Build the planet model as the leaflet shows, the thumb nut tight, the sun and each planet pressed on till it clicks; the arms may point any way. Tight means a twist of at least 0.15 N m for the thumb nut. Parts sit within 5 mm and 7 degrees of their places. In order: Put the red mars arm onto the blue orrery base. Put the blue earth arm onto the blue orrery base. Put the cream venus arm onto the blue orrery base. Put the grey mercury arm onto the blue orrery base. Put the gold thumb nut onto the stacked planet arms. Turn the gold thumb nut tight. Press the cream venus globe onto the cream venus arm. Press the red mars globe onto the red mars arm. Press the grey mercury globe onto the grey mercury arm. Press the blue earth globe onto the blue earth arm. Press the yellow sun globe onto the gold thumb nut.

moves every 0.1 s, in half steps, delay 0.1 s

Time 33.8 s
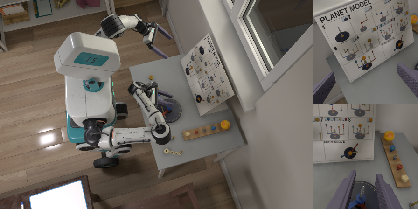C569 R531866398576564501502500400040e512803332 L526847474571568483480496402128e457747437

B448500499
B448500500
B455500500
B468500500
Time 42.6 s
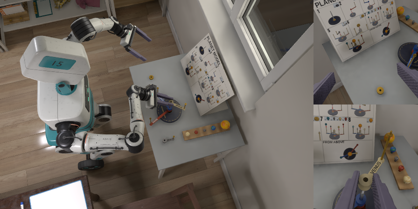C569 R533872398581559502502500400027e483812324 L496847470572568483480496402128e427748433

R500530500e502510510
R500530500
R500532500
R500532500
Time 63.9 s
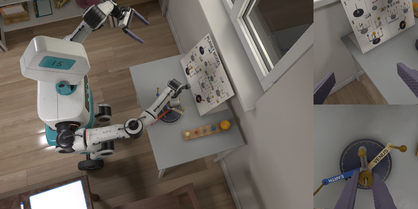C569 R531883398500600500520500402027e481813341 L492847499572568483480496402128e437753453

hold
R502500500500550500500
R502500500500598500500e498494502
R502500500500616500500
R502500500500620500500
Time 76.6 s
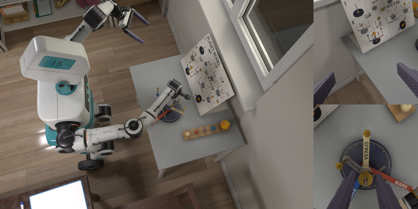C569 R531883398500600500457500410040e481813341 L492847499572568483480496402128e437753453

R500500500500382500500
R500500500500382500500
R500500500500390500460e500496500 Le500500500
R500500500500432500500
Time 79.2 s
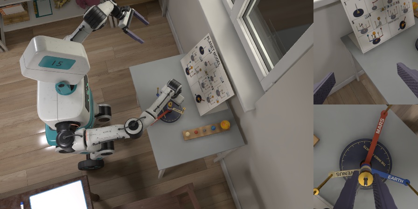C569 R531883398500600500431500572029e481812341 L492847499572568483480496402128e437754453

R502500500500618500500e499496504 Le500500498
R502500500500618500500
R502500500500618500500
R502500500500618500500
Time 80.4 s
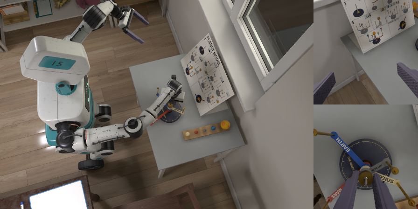C569 R531883398500600500596500470029e481812341 L492847499572568483480496402128e437753454

R502500500500504500500
hold
hold
R502500500500498500511
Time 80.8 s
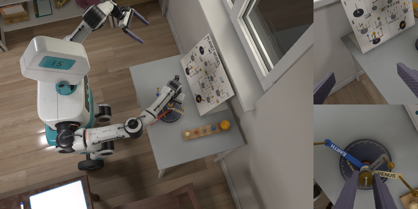C569 R531883398500600500592500460029e481812341 L492847499572568483480496402128e437753454

hold
hold
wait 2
R498500500
R498500500500492500500
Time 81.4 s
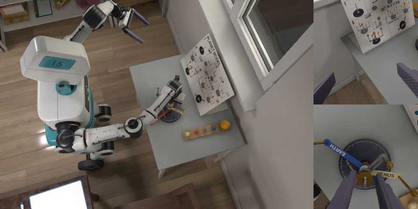C569 R531883398500600500592500460040e481812341 L492847499572568483480496402128e437753454

R500500500500450500500e501496504
R500500500500406500500
R500500500500386500500
R500500500500384500500e500498502
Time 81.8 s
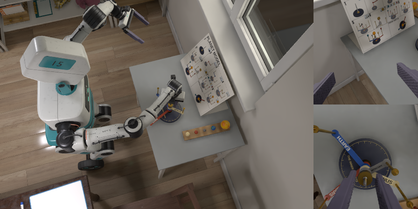C569 R531883398500600500600500495040e481811341 L492847499572568483480496402128e437753453

R500500500500384500500
R498500500500382500500
R498502500498382500500
R500500500500382500500e501500504
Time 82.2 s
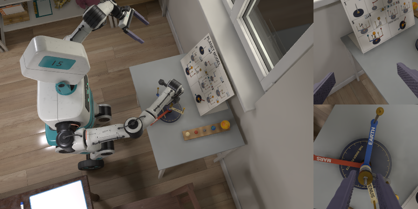C569 R531883398500600500567500574040e481812341 L492847499572568483480496402128e437753454

R500498500500382500500
R502498500500382500500
R500502500500382500500
R500502500500384500500e498498500
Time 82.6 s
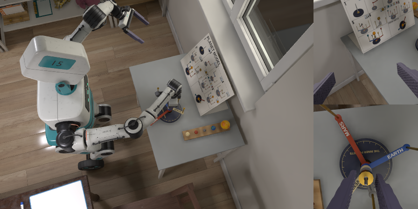C569 R531883398500600500485500599040e481812341 L492847499572568483480496402128e437753454

R500500500500384500500
R500498500500382500500
R500500500500382500500
R500500500500384498500e502500500
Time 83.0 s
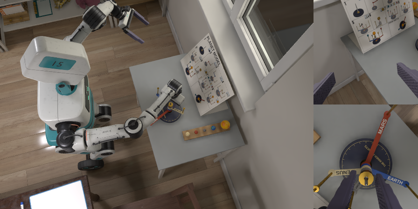C569 R531883398500600500414500551040e481813341 L492847499572568483480496402128e436754453

R500500500500382498500
R500500500500382500500
R500502500498384500500e500500502
R500500500500382500500
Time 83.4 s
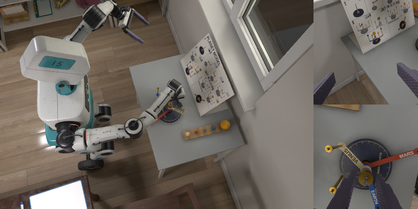C569 R531883398500600500406500465040e481814341 L492847499572568483480496402128e437753454

R500500500500382500500
R500500500500384500500e502500498
R500500500500382500500
R500498500500382500500
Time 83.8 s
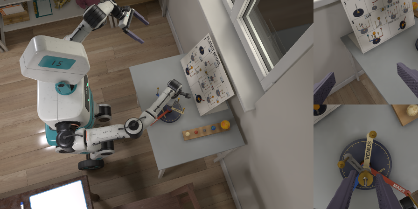C569 R531884398500600500467500406040e481814341 L492847499572568483480496402128e437753454

R500500500500382500500e502498498
R502500500500390500460
R502500500500432500500
hold
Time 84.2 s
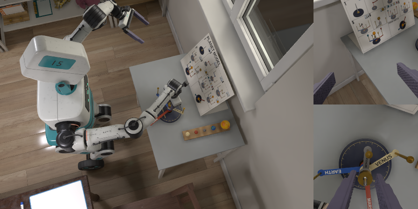C569 R531883398500600500551500414040e481813341 L492847499572568483480496402128e437753454

hold
R500500498500500500500
hold
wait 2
R500500500500550500500
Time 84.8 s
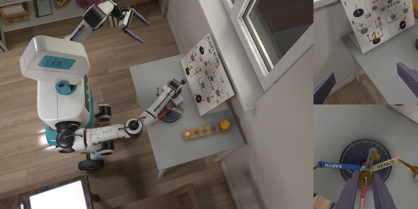C569 R531883398500600500560500420027e481814341 L492847499572568483480496402128e437753454

R500500500500598500500e502496498
R500500500500614500500
R500500500500616500500
R500500500500616500500e502498498
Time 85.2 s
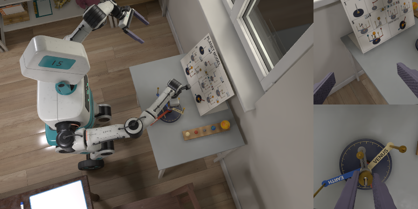C569 R531883398500600500507500400027e481813341 L492847499572568483480496402128e437753454

R500500500500616500500
R500500500500616500500
R500500500500616500500e500496500 Le500502500
R500500500500616500500
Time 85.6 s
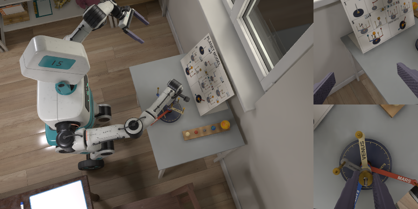C569 R531884398500600500428500431027e481814341 L492847499572568483480496402128e437753454

R500500500500612500500
R502500500500588500500
R502500500500560500500
R502500500500550500500e498494502 Le500502500
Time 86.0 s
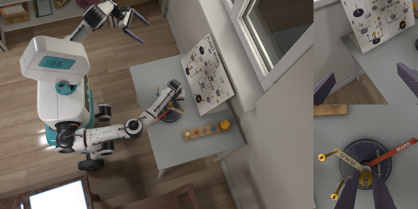C569 R531884398500600500400500502027e481813341 L492847499572568483480496402128e437753454

R502500500500548500500
R502500500500548500500
R502500500500550500500
R502500500500550500500
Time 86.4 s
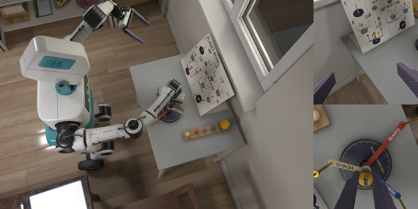C569 R531884398500600500407500536027e481813341 L492847499572568483480496402128e437753454

R502500500500548500500
R502500500500538500500
R502500500500526498500
R502500500500518498500
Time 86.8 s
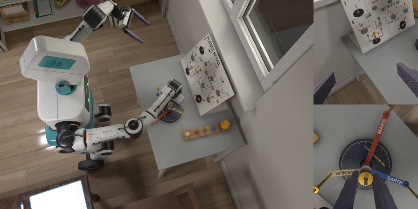C569 R531884398500600500422499563029e481813341 L492847499572568483480496402128e437753454

R502500498500516500500
R502500498500518500500
R502500500498516500500
R502500500498510500500
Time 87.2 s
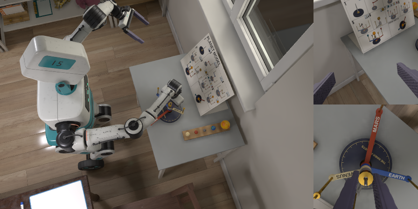C569 R531884398500600500431500572029e481813341 L492847499572568483480496402128e437753454

hold
hold
R500500498500502500513
hold
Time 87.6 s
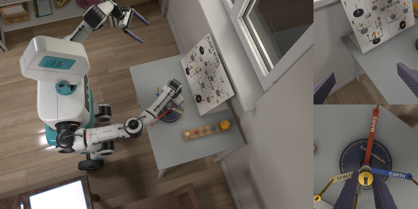C569 R531884398500600500434500575029e481813342 L492847499572568483480496402128e437753454

hold
hold
R500500500
R500500502
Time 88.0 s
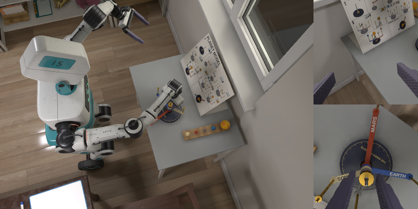C569 R531884397500600500434500575042e481813342 L492847499572568483480496402128e437753454

hold
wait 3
R500500500500500500460
R500500500500500500460
R500500500500500500460
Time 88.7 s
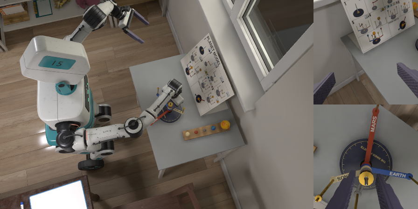C569 R531884398500600500434500575042e481813342 L492847499572568483480496402128e437753454

hold
R502500498500500498490
R500500500500500498490e500492498
R500500500500510500490
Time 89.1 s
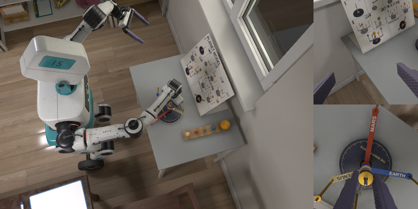C569 R531884398500600500434500575029e481813342 L492847499572568483480496402128e437753454

R500500500500532500500
R502500500500548500500
R502500500500550500500
R500500498500550500500
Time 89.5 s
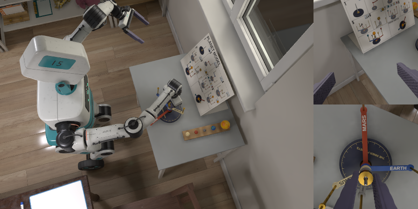C569 R531884398500600500455500589028e481813342 L492847499572568483480496402128e437753454

R500500498500550500500
R500500500500554500500e500494500 Le500502500
R500500500500556500500
R500500500500542500500
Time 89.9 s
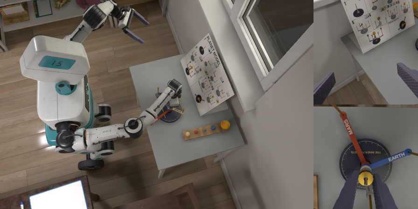C569 R531884398500600500490500600030e481812341 L492847499572568483480496402128e437753454

R500500500500520500500
hold
hold
R500500500500502500513
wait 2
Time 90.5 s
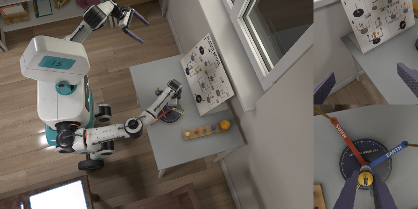C569 R531884398500600500504500600029e481812341 L492847499572568483480496402128e437753454

hold
hold
hold
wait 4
R502484498500494498500
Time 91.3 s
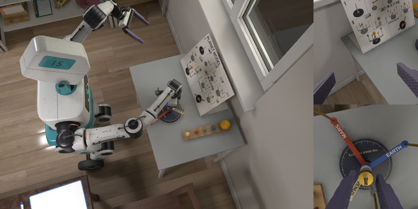C569 R531884398500600500505500600042e481812341 L492847499572568483480496402128e437753454

R503468495499486496500
R508458490498466490500
R513458485495448485500
R515458485492438481500e501466467
